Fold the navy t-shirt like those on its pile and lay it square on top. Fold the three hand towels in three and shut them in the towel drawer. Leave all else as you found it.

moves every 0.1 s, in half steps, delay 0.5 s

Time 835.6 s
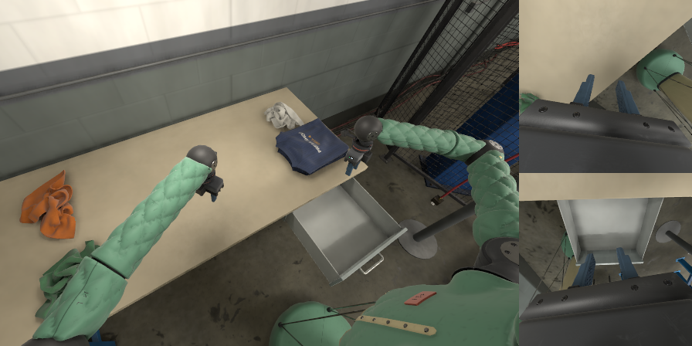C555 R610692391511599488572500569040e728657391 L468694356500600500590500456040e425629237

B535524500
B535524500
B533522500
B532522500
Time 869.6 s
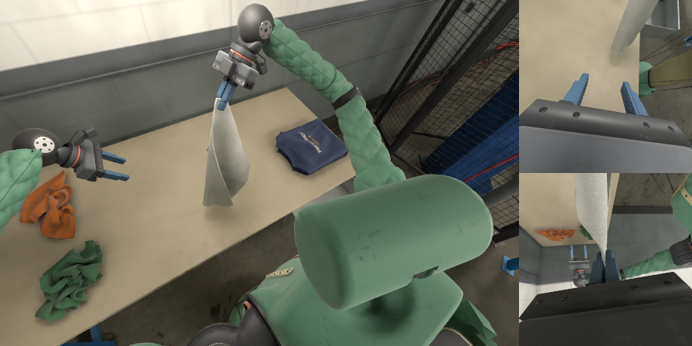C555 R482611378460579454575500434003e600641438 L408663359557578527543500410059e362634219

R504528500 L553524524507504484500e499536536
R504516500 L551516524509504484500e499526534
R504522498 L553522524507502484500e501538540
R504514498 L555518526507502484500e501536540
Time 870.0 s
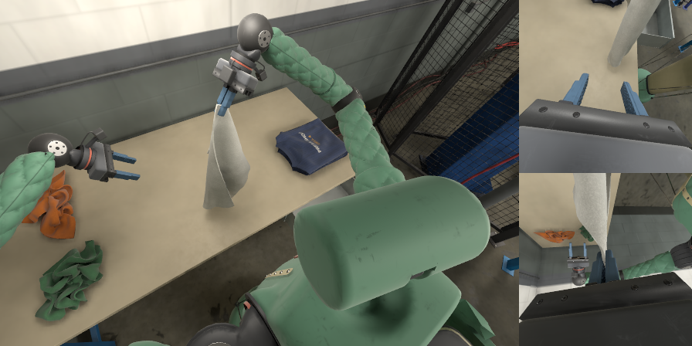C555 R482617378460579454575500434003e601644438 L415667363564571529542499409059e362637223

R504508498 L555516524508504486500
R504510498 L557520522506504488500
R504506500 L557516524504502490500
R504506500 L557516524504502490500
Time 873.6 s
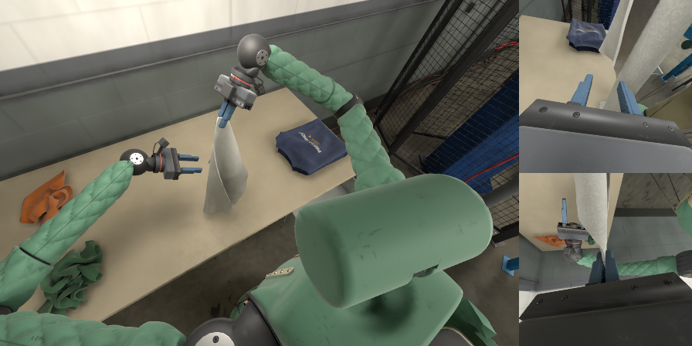C555 R482628378460579454575500434003e605650437 L460686385586541531534500406045e365661251

L514506504
hold
hold
L502496498
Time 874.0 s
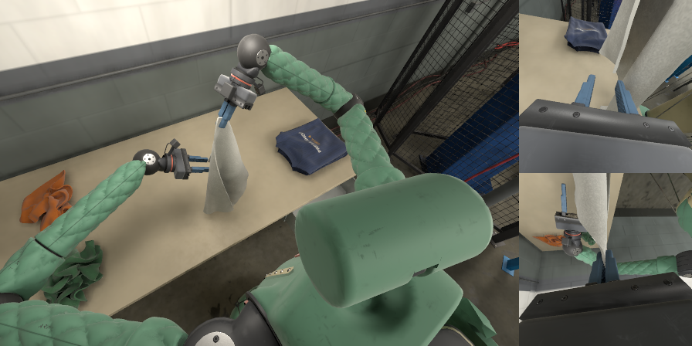C555 R482628378460579454575500434003e605650437 L468690388586541531534500406037e366663257

hold
L502498500500500500463
hold
L502496498
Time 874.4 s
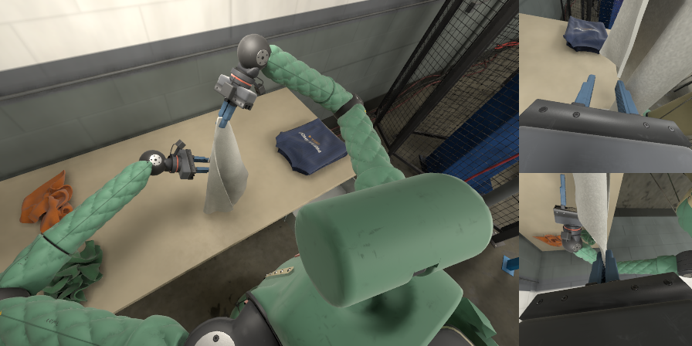C555 R482628378460579454575500434003e605650437 L471693390586541531534500406037e367665260

hold
hold
hold
hold
hold
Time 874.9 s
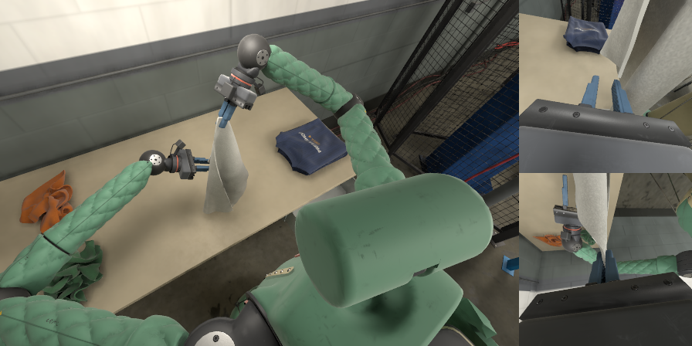C555 R482628378460579454575500434003e605650437 L471693390586541531534500406014e367665260

L502498498500500500540
hold
hold
hold
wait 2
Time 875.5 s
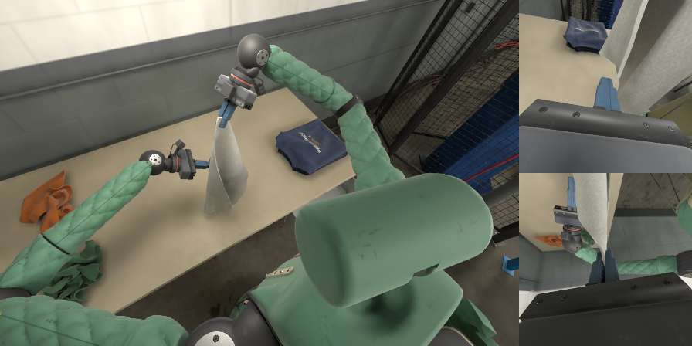C555 R482628378460579454575500434003e605650437 L471692390586541531534500406000e367664260

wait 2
L504492498
L506486498e500494510
L508478498
L510474496
L512470494
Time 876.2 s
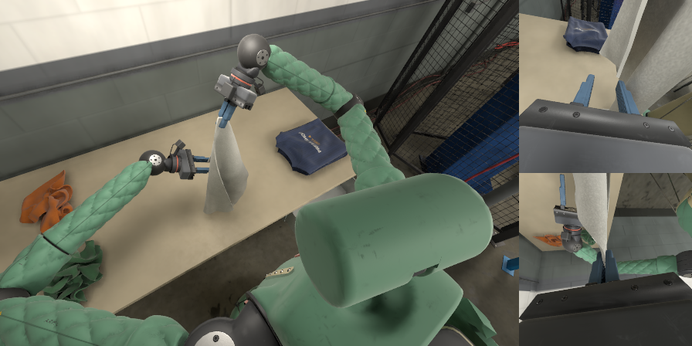C555 R482628378460579454575500434003e605650437 L471692389586541531534500406040e367665259

L510470496
L508476496
L508484496
L504490498
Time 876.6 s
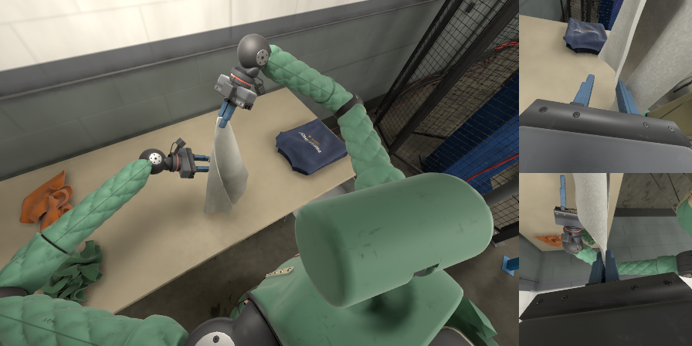C555 R482628378460579454575500434003e605650437 L472690389586541531534500406040e367663260

hold
hold
hold
hold
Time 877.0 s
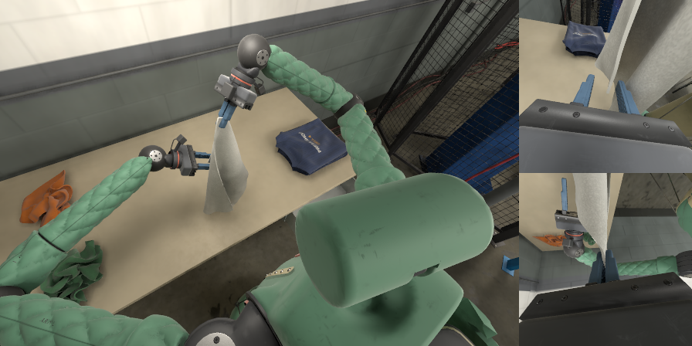C555 R482628378460579454575500434003e605650437 L473685388586541531534500406040e366660260

L504498498500500500460
hold
L502498498
hold
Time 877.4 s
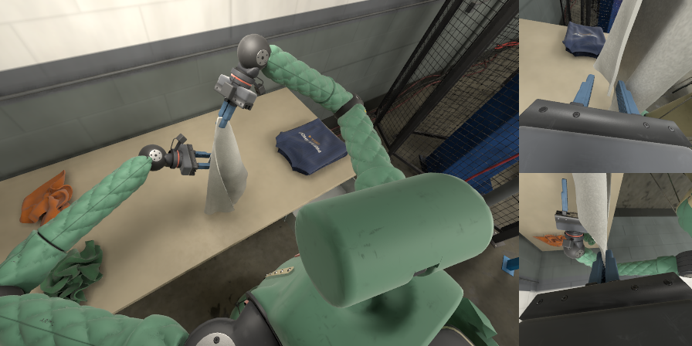C555 R482628378460579454575500434003e605650437 L473684388586541531534500406040e366660260

hold
hold
hold
hold
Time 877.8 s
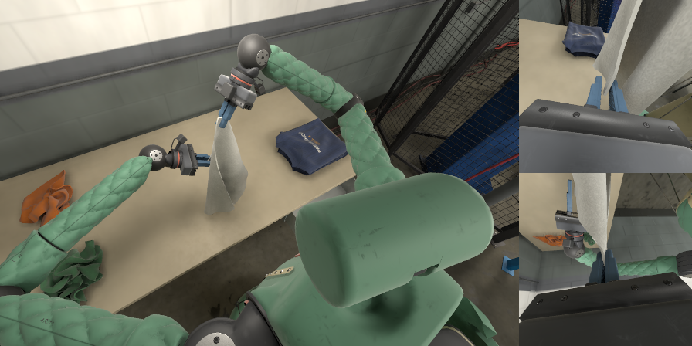C555 R482628378460579454575500434003e605650437 L474684388586541531534500406014e366660260

hold
hold
hold
hold
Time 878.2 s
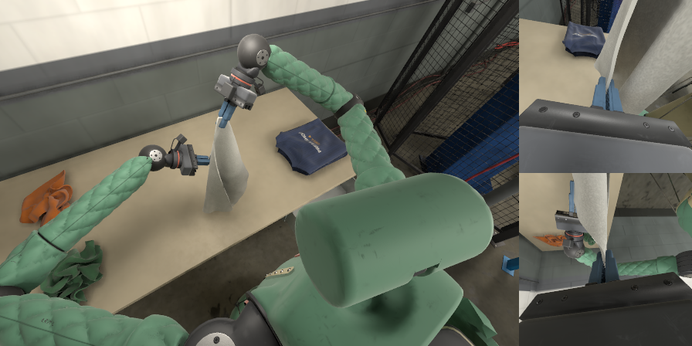C555 R482628378460579454575500434003e605650437 L474684388586541531534500406003e366660260

hold
hold
hold
hold
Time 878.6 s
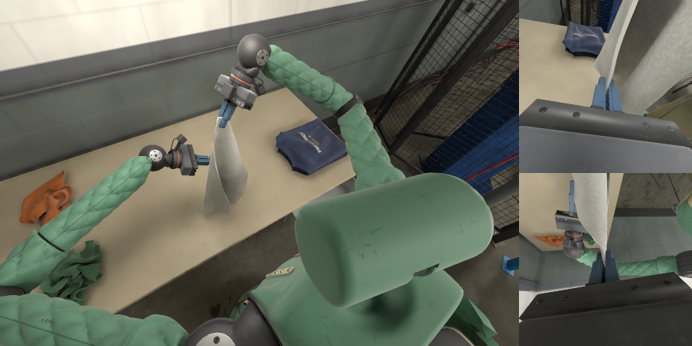C555 R482628378460579454575500434003e605650437 L474684388586541531534500406003e366660260

hold
hold
hold
hold
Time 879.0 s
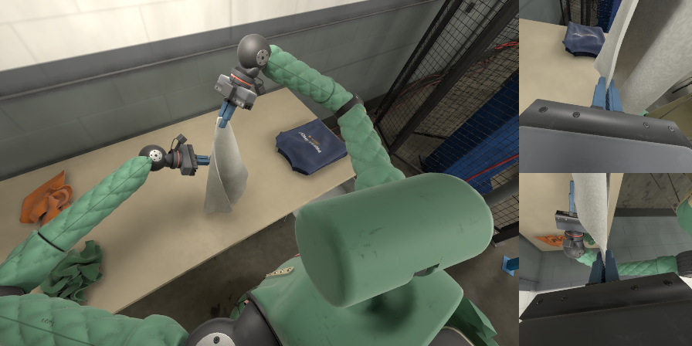C555 R482628378460579454575500434003e605650437 L474684388586541531534500406003e366660260

hold
hold
hold
R502496498500498500500 L500496498500498502500
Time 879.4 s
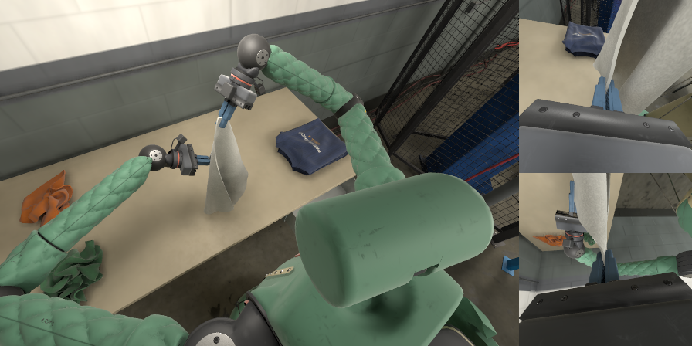C555 R482628378460579454575500434003e605650437 L474684388586541531534500406003e366660260

R504496500502494502500 L498496498
R504496502504492502500 L496494496
R504496502506488502500 L494494496500500504500
R504494504506484504500 L490494496498498504500
R504494504508482504500 L488492496498498504500e498486504
R504494506510480504500 L488490496498498504500
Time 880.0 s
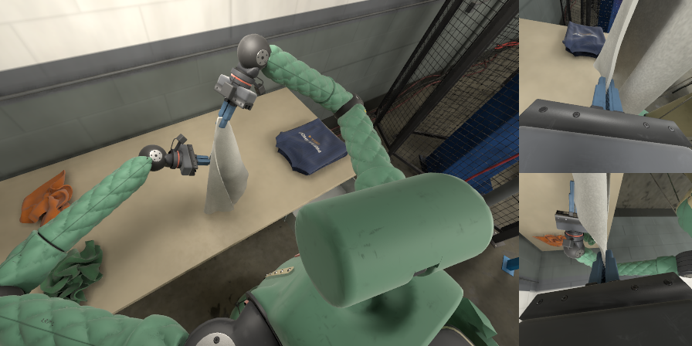C555 R482628378460579454576500435003e605650437 L473684388586541531534500406003e366660260

R504492508510474506500 L486486496498498506500
R506492510512472508500 L484488495498498508500
R506494510512470508500 L482486495498498508500
R506494510514468508500 L482484495498498506500
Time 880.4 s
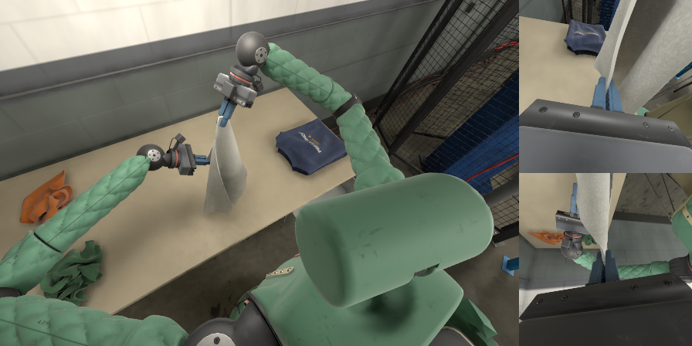C555 R482627379462580454580504440003e604650437 L472683388585543532535500406003e366658259

R504494512514468506500 L482482497496496506500
R504492514514470506500 L482482497496496508500
R506492514512470508500 L484482497498498508500
R508492514514470508500e494488502 L484480497498498506500
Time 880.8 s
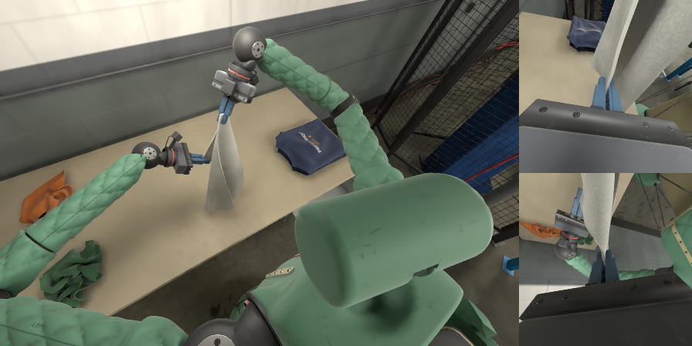C555 R483626381467582454590512457003e601650437 L468681387582547532536500407003e365654258

R508494514514470508500e506470504 L484480499498498506500
R508492514514470508500e500472502 L484480499496496508500
R506492514514470508500e500472502 L486480498496496508500
R507494516514468508500e502466502 L486478498496496508500
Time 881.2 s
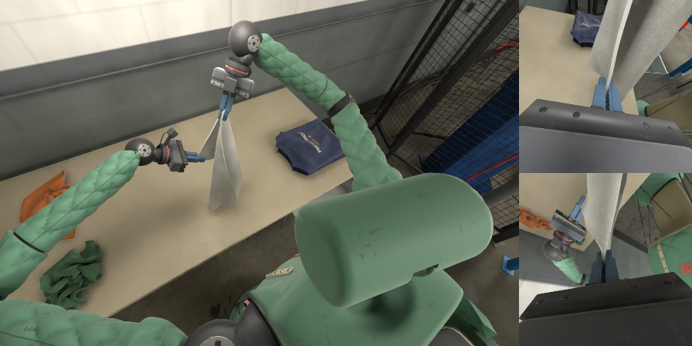C555 R483626384474585455596519480003e597649437 L464679387579551533538500408003e364649256

R507494518514468508500e506464502 L484478499496498510500
R507492518516468509500e510462502 L484476499494498512500
R509494518516466509500e512460502 L484476501492496514500
R509494520516464509500e516456499 L484472501492496514500e501466516
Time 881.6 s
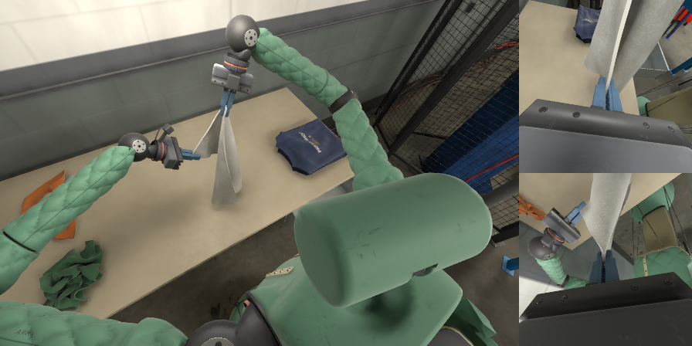C555 R484625388479588458597525504003e598644438 L459675386576556533540500408003e363645254

R509492522516466509500e508472500 L484468501494496514500
R509490520518466509500e508472500 L484466501494496514500
R509496520518466507500e508468498 L484472501492496514500
R507492522516466507500e504476498 L484468501492496514500
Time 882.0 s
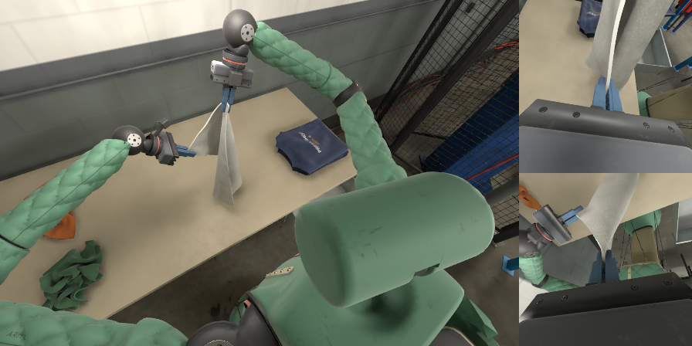C555 R485624391483592464591529529003e600636438 L456671386572562533541500409003e362639254

R507492524516466509500e506490500 L484466501494496514500
R507492524516466509500e510474498 L486462502494496512500
R509494522518466509500e512478498 L488466500492496512500
R509496520518466509500e506500500 L490468500492498514500
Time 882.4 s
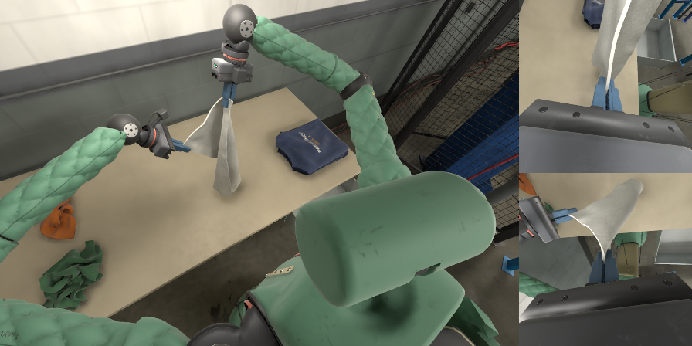C555 R486623395485594470580530552003e604627438 L452666387565569532544500410003e362630255

R507492522516466509500 L490462504494498514500
R505494522516466507500 L490464504494496514500
R505496522516466503500e498486498 L492466504494494514500
R505494520516466499500e502468496 L494464502497496516500
